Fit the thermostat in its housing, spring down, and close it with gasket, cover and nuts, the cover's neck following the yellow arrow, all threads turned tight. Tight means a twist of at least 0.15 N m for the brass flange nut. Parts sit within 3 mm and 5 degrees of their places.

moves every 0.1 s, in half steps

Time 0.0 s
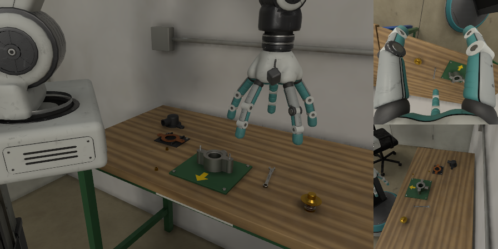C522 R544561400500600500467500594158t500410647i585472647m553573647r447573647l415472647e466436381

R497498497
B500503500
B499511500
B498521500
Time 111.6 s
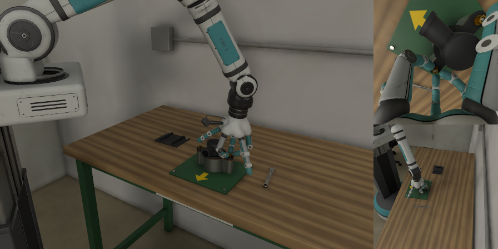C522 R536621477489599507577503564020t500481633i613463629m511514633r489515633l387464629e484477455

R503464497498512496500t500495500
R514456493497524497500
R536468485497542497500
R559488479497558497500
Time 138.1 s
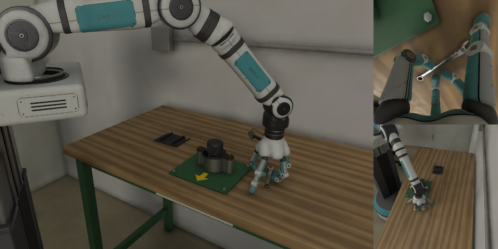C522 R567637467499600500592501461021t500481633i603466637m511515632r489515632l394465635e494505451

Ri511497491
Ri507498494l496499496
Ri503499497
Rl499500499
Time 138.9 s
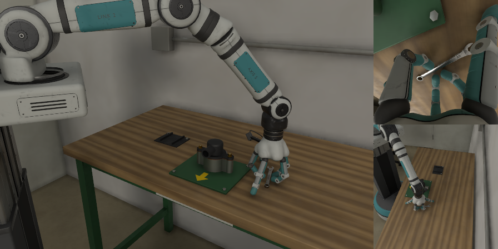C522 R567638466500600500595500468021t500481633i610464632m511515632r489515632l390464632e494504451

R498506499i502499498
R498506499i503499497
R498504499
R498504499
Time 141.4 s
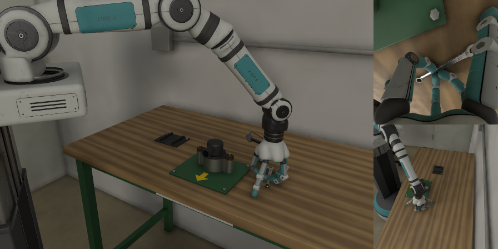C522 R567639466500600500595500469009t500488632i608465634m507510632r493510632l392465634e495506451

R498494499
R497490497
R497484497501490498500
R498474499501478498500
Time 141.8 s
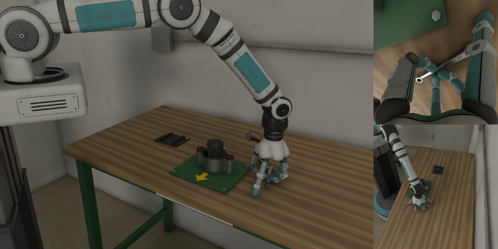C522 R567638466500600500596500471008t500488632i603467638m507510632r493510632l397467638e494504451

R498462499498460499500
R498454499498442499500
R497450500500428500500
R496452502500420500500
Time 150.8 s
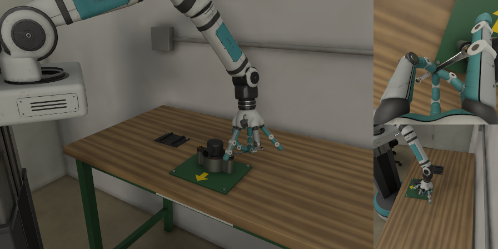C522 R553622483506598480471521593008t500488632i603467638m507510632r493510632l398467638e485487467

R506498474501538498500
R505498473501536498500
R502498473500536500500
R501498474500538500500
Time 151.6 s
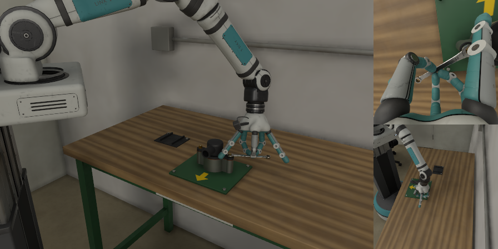C522 R554622474497598479515521597008t500488632i603467638m507510632r493510632l398467638e487489462

hold
hold
R497498487502516501500
R496498476502532501500
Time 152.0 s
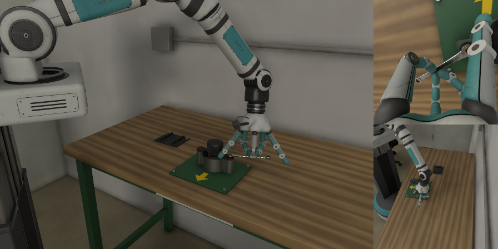C522 R554622473495598480523521595008t500488632i603467638m507510632r493510632l398467638e488489462

R493498471500538500500
R491498474500538500500
R489498475500538500500
R488498477500536500500
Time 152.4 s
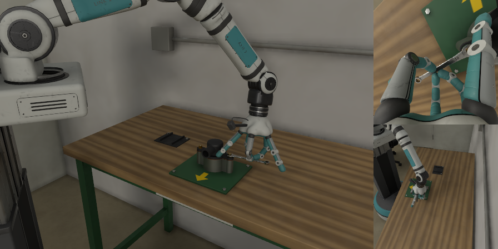C522 R552622468489598482549521585008t500488632i603467638m507510632r493510632l398467638e489489458

R492498485500522500500r501499500
hold
hold
hold
hold
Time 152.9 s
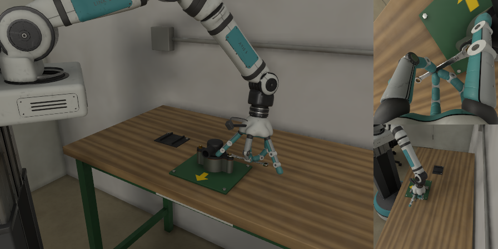C522 R551622467488598483554521581008t500488632i603467638m507510632r493510632l398467638e489489457

R500496500501494498500
R502496504501490498500
R502498504500490500500
R502500501500494500500
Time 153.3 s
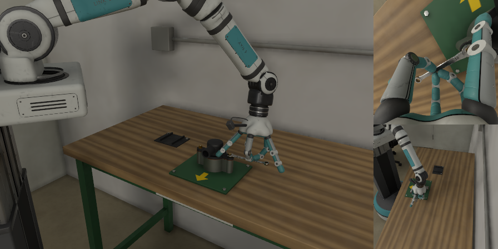C522 R552622468489598482549521585008t500488632i603467638m508510632r493510632l398467638e489489458

R504498498
R508496496500498500500
R511496496
R512498495
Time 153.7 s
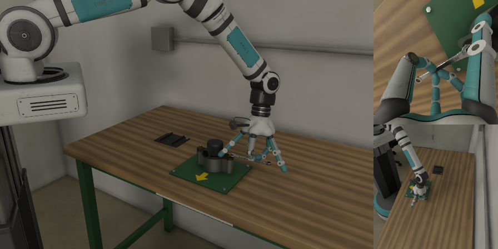C522 R554622468490598482548521585008t500488632i603467638m508510632r493510632l398467638e489490457

R511498493
R509498495
hold
hold
hold
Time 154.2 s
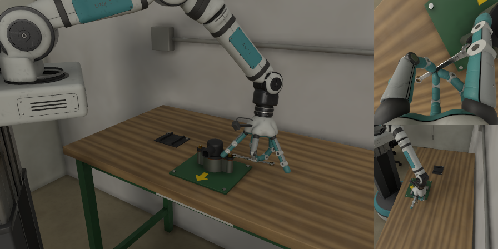C522 R556622467489598482548521585008t500488632i603467638m508510632r493510632l398467638e490492457

Rm498498498r500499499
R500498500500498500500
R505498509500486500500
R507498519501474498500
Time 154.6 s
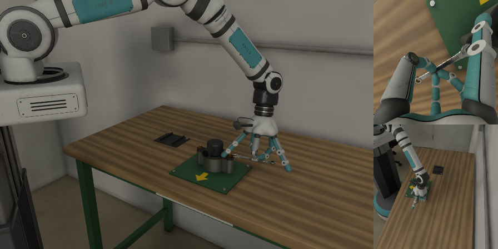C522 R557622468490598481545521587008t500488632i603467638m507510632r493510632l398467638e490492458

R508498525500468497500
R505496525498466499500
R502496525500466500500
R501498524500466500500
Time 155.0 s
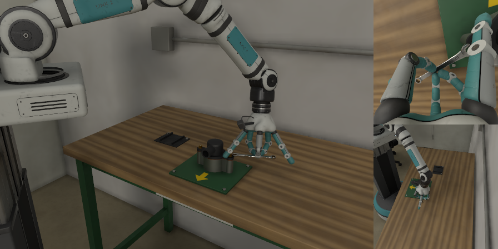C522 R558622474496598480522521595008t500488632i603467638m507510632r493510632l398467638e489492461

R499498526500464500500
R497498526500464500500
R496498523500466500500
R495498525501466498500
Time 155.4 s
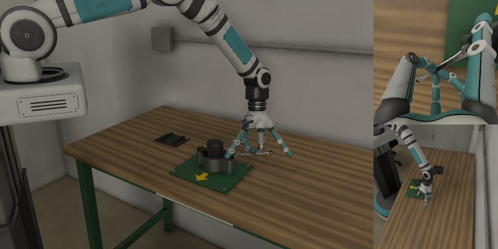C522 R558622479501598479496521598008t500488632i603467638m507510632r493510632l398467638e487492465

R492498525501466498500
R491498524500466500500
R489498522500466500500
R486498523502466501500
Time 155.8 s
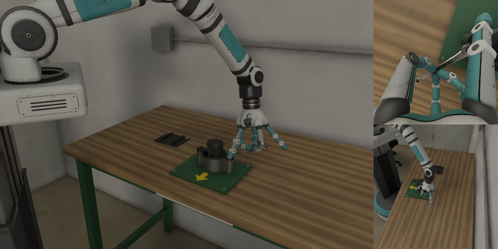C522 R557622486507598480468521593008t500488632i603467638m507510632r493510632l398467638e485490467

R483498520502466501500
R483496517500468500500t500504497m498497498r500498500
R486498507500480500500
R493498499
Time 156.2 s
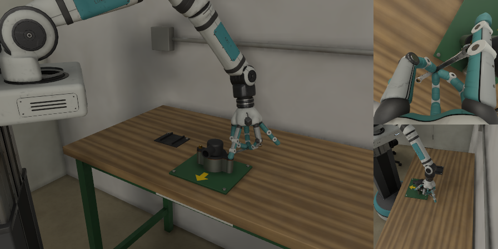C522 R554622489511598482452521585008t500488632i603467638m507510632r493510632l398467638e483487469

R497498495
hold
R495496496500496500500
R494496498500492500500
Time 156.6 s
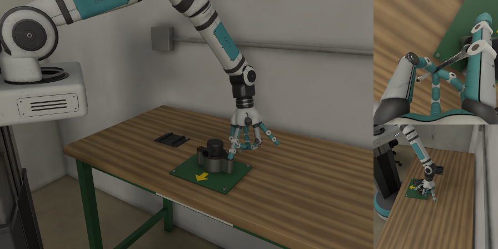C522 R553622489511598482450521584008t500488632i603467638m507510632r493510633l398467638e483486469

R497498495500502500500
R502500488500514500500
R498498493500504500500
R493498502500490500500
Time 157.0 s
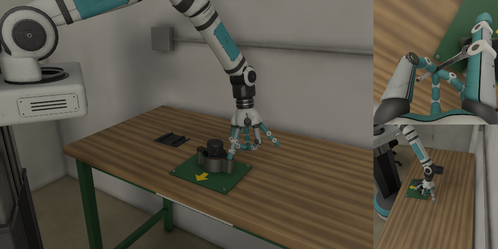C522 R553622488510598482452521585008t500488632i603467638m507510632r493510633l398467638e483486469

R494496501501496498500
R499498492500508500500
R502498491500506500500
R498498496500498500500
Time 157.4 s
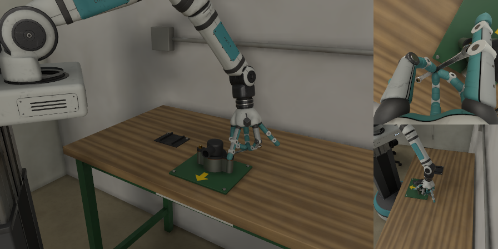C522 R553622488510598482453521586008t500488632i603467638m507510632r493510633l398467638e483486469

hold
hold
R498498499
hold
hold
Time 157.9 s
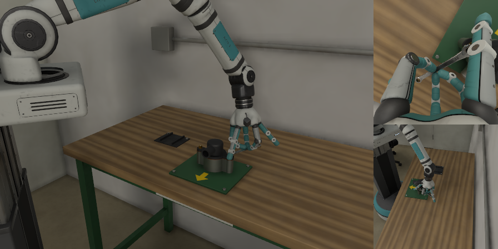C522 R553622488511598482452521585008t500488632i603467638m507510632r493510633l398467638e483486469

R495498496500498500500
R494498495500494500500
R495498493500498500500
R495498491
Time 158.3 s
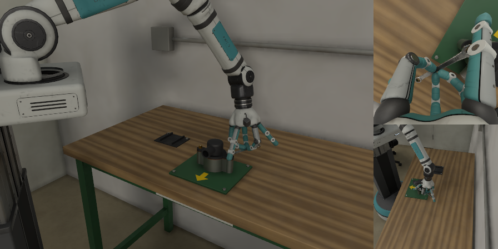C522 R552622487511598482451521584008t500488632i603467638m507510632r493510633l398467638e483485469

R495498491500504500500
R498498490500508500500
R504498485500520500500
R509498479500530500500
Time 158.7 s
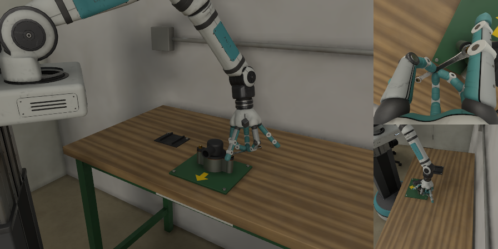C522 R552622485509598481460521589008t500488632i603467638m507510632r493510633l398467638e483485468

R509498476503536500500
R509498474501538498500
R507498472500540500500
R506498474500538500500
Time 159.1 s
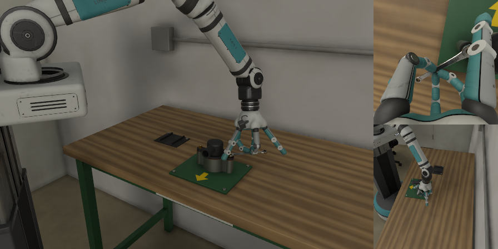C522 R554622480503598480487521597008t500488632i603467638m507510632r493510633l398467638e485488465

R503498474500538500500
R502498473500538500500
R500498472500538500500
R497498472500538500500
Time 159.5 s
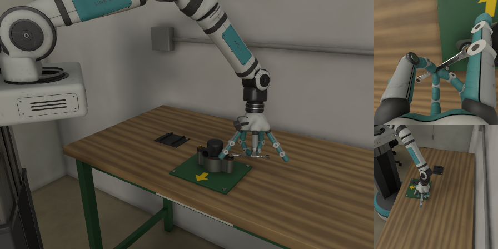C522 R554622475498598479511521597008t500488632i603467638m507510632r493510633l398467638e487489462

R497498472500538500500
R496496473500536500500r501498498
R497496482500522500500
hold
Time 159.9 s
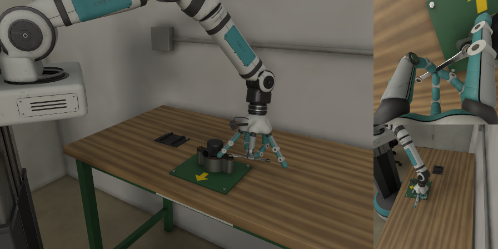C522 R553622471493598480535521591008t500489632i603467638m507510633r493511632l398467638e488489460

hold
hold
hold
R496498489500512500500
R493498481500526500500
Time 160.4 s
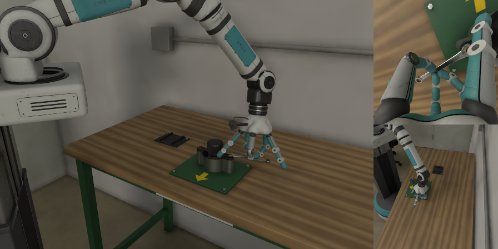C522 R553622470491598481541521589008t500489632i603467638m507510633r493511632l398467638e488489459

R491498477500532500500
R490498478501530498500
R493498484501518498500
R496498492500506500500
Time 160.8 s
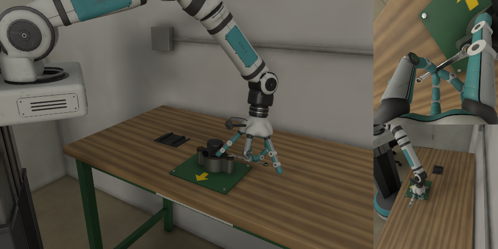C522 R552622467489598483555520581008t500489632i603467638m507510633r493511632l398467638e489488457

hold
hold
Rt500503498r500496498
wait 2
R501498498500492500500
